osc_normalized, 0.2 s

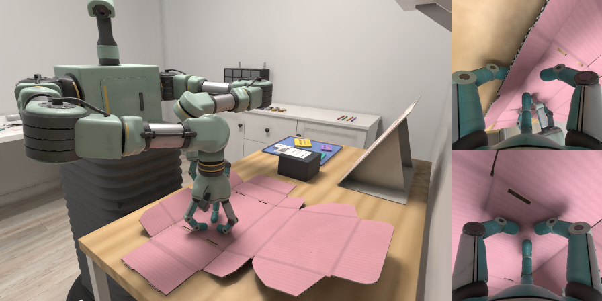R 516 -63 0, 1 0 -100, -100 -1 -1, 28, tips 0 -23 131, 19 11 131, -18 11 131. L 413 51 34, 33 0 -94, 47 87 17, 49, tips 0 32 133, 30 -17 134, -28 -16 132. Base. Camera 879 -479 396, -58 74 -33, 79 62 1

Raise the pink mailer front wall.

[0.000, 0.000, 0.000, 0.000, 0.000, 0.000, 0.31, 0.000, -0.007, 0.002, 0.009, 0.008, 0.005, -0.011, 0.006, 0.005, 0.123, -0.002, 0.095, 0.000, 0.000, 0.000, 0.51, 0.000, 0.000, 0.000, -0.004, 0.005, -0.006, 0.000, 0.000, 0.000, 0.000, 0.000, 0.000]
